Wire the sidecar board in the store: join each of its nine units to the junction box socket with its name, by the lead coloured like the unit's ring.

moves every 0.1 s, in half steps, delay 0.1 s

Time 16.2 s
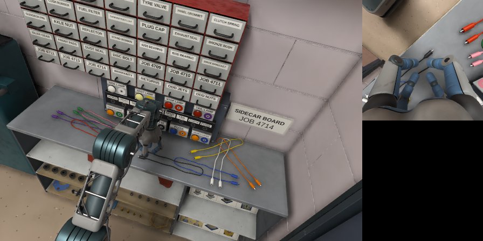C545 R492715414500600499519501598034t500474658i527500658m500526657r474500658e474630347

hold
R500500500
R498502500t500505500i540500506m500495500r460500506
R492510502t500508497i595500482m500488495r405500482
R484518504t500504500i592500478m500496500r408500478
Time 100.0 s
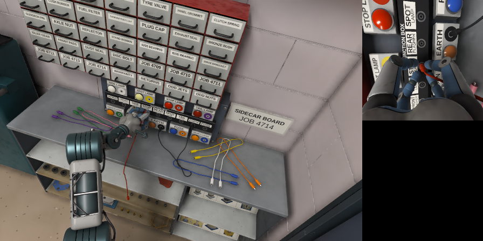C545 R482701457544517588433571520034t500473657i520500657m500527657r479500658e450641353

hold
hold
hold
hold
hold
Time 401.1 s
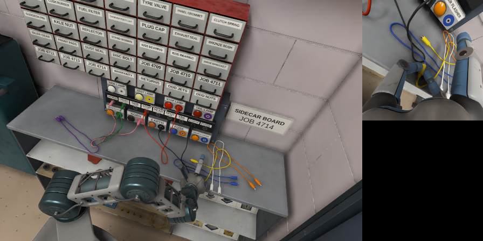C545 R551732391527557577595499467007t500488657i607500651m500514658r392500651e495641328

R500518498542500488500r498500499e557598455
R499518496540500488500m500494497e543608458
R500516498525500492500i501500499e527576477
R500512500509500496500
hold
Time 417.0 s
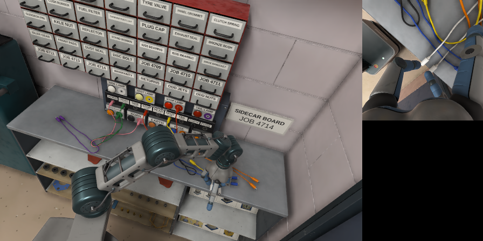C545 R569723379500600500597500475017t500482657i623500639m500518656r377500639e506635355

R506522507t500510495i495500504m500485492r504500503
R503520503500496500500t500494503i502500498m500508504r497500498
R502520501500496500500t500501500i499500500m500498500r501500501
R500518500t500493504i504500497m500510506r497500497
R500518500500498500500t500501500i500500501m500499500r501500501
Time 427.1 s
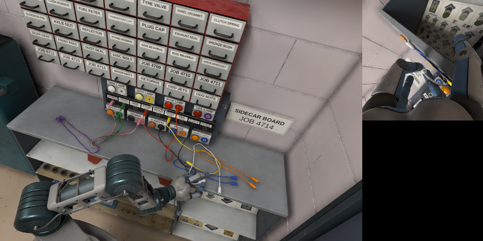C545 R555726382582526550448500585006t500488656i602500654m500513657r451500665e482646335

R496408484492494510500
R500400502493494512500
R493406531493494512500e441410519
R482422552493494512500
R471454573494494510500
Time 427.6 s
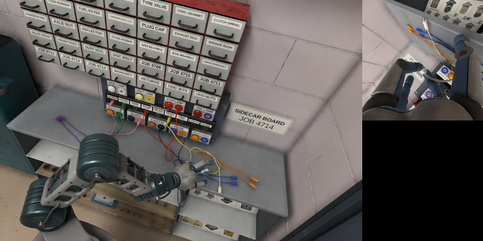C545 R553700386576538553443500582006t500488656i602500654m500513657r451500665e464619334

R460480582496496507500
R463492575495498505500
R472494561497498503500
R479498540499498502500
R487498524
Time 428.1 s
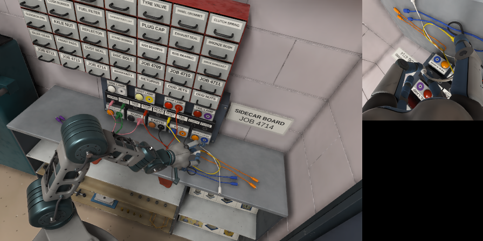C545 R545697402573543553441500580006t500488656i602500654m500513657r451500665e457615341

R495498512
hold
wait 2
Ri495500501r510500498
Ri487500505r520500497
Ri480500508r520500497
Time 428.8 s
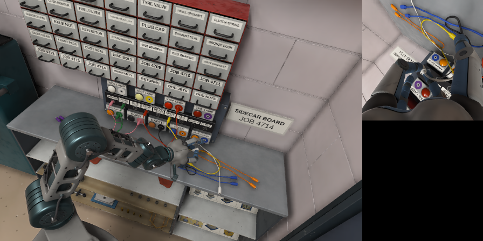C545 R543697404572544553440500580006t500488656i601500654m500513657r452500665e456615342

Ri480500507r518500496
Ri480500506r512500496
Ri479500504r509500496
Ri479500503r506500497
Ri479500502
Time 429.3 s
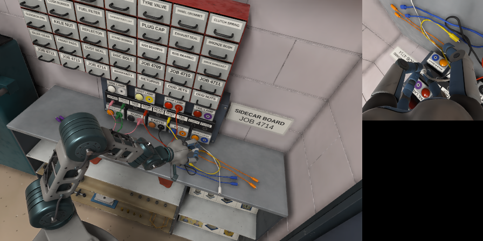C545 R543697404572544553440500580006t500488656i574500663m500513657r476500660e456615342

Ri479500500
hold
hold
R484500502500498500500
R466498504498496499500
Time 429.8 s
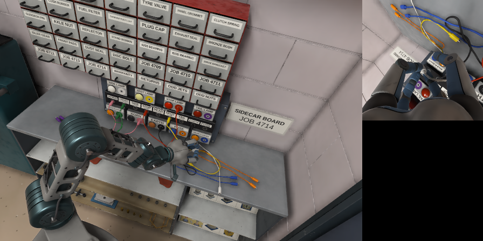C545 R543697404572544554440500580006t500488656i547500664m500513657r480500658e455615342

R442496508497494495500
R420496511498492490500
R398496513497490488500
R382494515495488487500
R376494516494486485500
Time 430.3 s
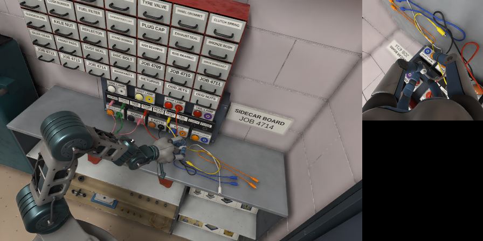C545 R526696406571541557436506576006t500488656i547500664m500513657r480500658e445613340

R373496519494486485500
R374498523494486483500
R375498529493484481500e429520503
R379502536493482479500
R380506540490480478500
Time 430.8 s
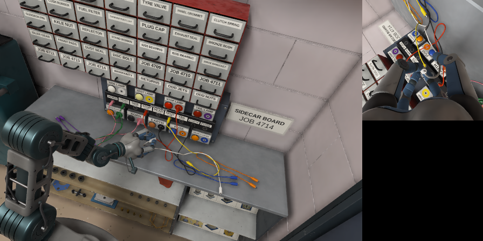C545 R492695412568534565427520566006t500488656i547500664m500513657r480500658e426614339

R381508546489478474500
R387508551491474471500
R415512564488468470500
R451516578486464466500
R489518581484464467500e530512556
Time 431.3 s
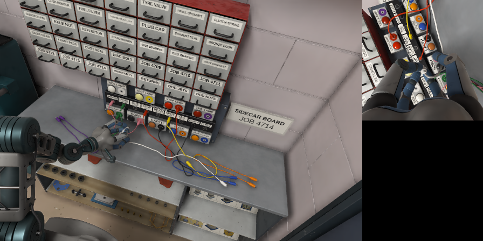C545 R462697425559525577422544545006t500488656i547500664m500513657r480500658e411623346

R513516577486466468500e556502558
R525510566489470474500
R525508558491478482500
R521504551495486489500
R517502545497490495500
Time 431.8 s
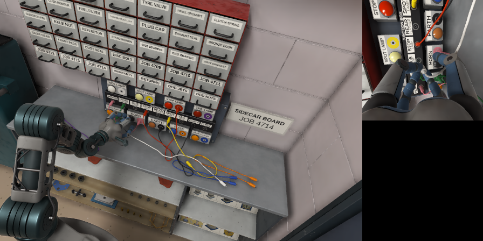C545 R463701444542521588429568517006t500488656i547500664m500513657r480500658e422624360

R515500544
R515498544
R513500536
R510500524
R505498511
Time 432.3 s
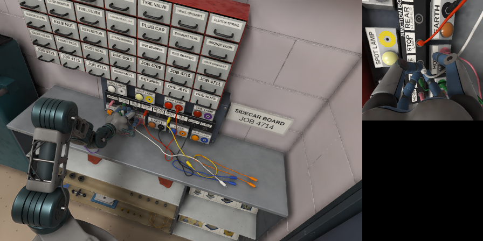C545 R466701456539522590430570513006t500488656i547500664m500513657r480500658e428625368

hold
hold
hold
R502500508501500498500
R505502513
R504502516
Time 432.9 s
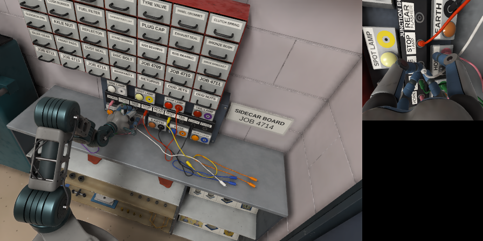C545 R467701458539521590431571514006t500488656i547500664m500513657r480500658e429626369

R505500513
R503500514
R504500516
hold
hold
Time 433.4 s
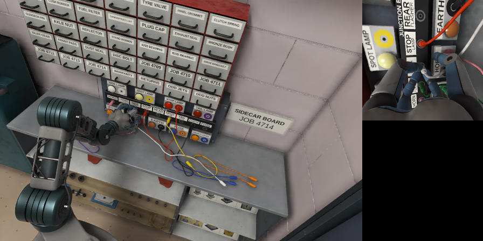C545 R467701461539521590431571513006t500488655i547500664m500513656r480500658e430626370

Ri500500498r508500500
Ri483500498r518500491
Ri480500496r518500491
Ri480500496r517500490
Ri481500494m500471480r517500490
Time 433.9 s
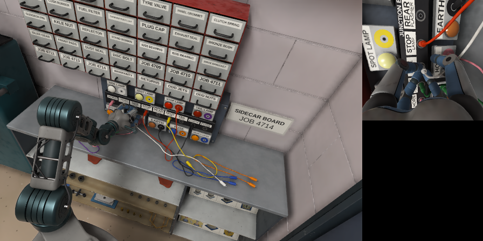C545 R467701461539521590431571514006t500488655i532500662m500513656r488500656e430626370

Ri481500493
Ri482500492
Ri483500492m500469479
hold
hold
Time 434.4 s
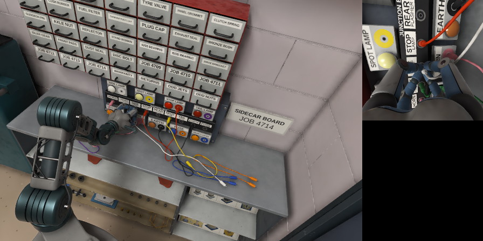C545 R467701461539521590431571513006t500489655i516500656m500515657r488500656e430626371

R506500515
R507500521
R508500523
R509500527
Rm500480488
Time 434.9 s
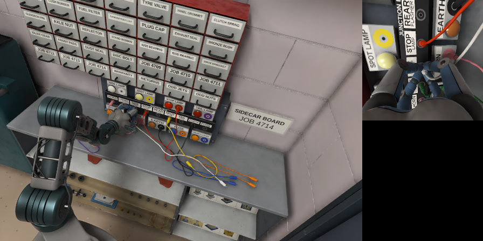C545 R467701461539521590431571513006t500489655i516500656m500515657r488500655e430626371

hold
hold
hold
R503502514
R500502510
R499502502
